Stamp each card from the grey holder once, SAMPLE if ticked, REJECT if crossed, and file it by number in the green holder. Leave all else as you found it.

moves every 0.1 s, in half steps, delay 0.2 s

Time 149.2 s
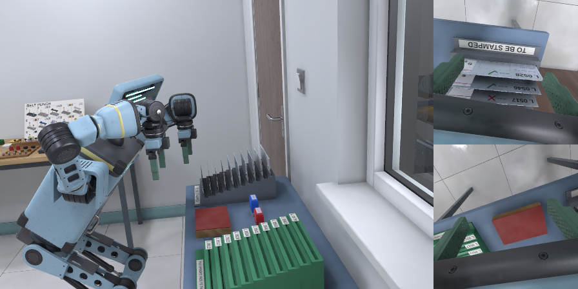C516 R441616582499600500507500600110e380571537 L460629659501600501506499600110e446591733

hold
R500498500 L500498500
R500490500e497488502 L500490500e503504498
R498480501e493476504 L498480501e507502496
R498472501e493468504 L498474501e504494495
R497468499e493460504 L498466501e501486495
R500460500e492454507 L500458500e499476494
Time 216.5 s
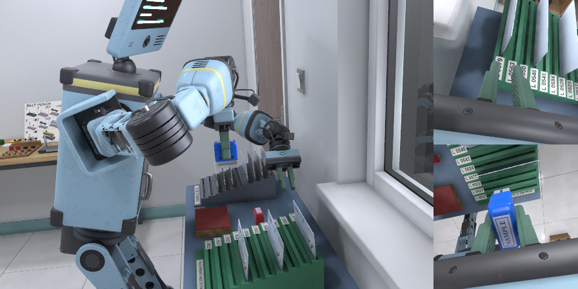C516 R500580503500600501506501400026e470543433 L545623552503561421400499495019e490588657

L474498601486500499500
L475498603487500498500
L474500601490500499500
L473500602495500499500
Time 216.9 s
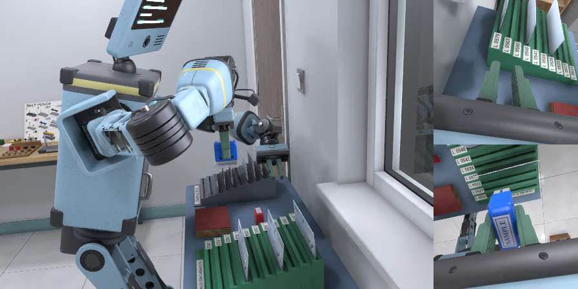C516 R500580503500600501506501400026e470543433 L539623575504550414400499495019e477593676

L473498602496500498500e442488563
L474500604498500497500e442482558
L474500604
L475498603502498499500
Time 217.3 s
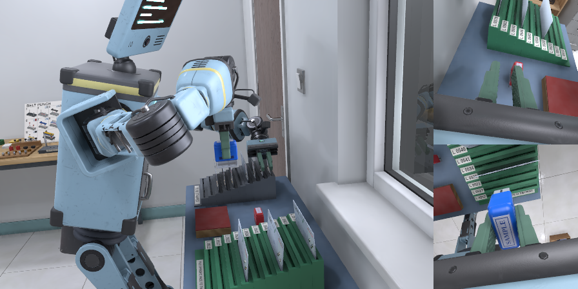C516 R500580503500600501506501400026e470543433 L533622598505546412400501495019e463591690

L475500606503498498500
L474498604508500498500
L475498606511500498500
L477500607511500498500
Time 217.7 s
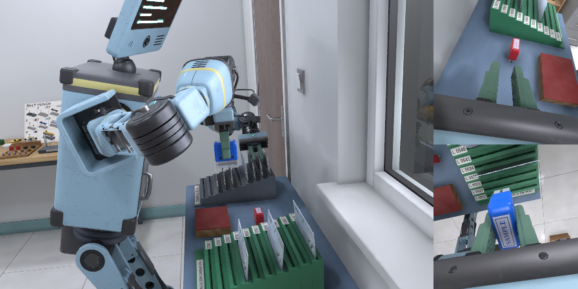C516 R500580503500600501506501400026e470543433 L528622622507548412400503493019e451586700

L477502607513500499500
L477502607516500500500
L477504609516500500500
L478506608519500500500
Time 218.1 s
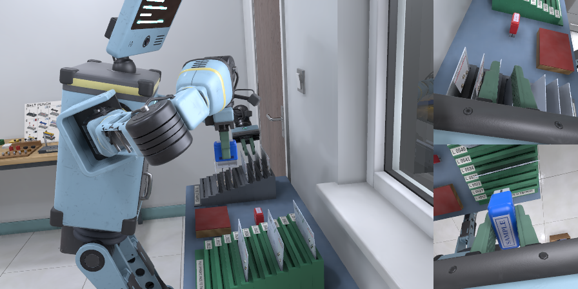C516 R500580503500600500506500400026e470543433 L523622645508556417400505493019e442578705

L480510607520500502500
L485514595517500501500
L490520573513502502500e499488503
L495518543507502500500
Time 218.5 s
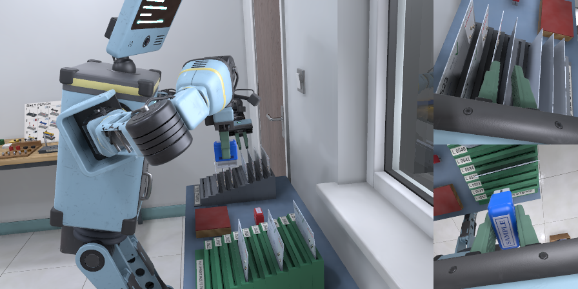C516 R500580503500600500506500400026e470543433 L518624669508567426400505494019e437574708

L500508519
hold
hold
hold
